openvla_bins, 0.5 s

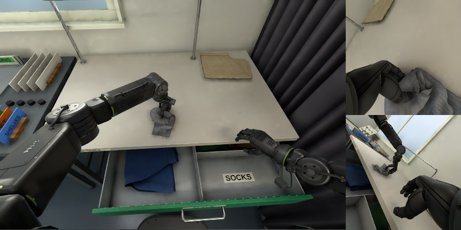R 250 107 568, -29 24 93, -55 -84 4, 34, tips 13 16 104, 17 63 106, 3 63 105, -10 63 102, -23 64 92. L -39 -4 748, -17 82 54, -44 43 -79, 23, tips 13 -16 105, 18 -52 106, 4 -50 106, -11 -49 102, -23 -52 92. Base. Head 0 53. Camera 1393, 0 -60 -80

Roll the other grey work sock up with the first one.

128 128 128 128 128 128 108 128 128 128 128 128 128 128 128 128 128 128 128 128 128 128 128 128 128 128 128 128 13 128 131 128 128 135 128 128 135 128 128 135 128 128 136 128 128 128 128 128 128
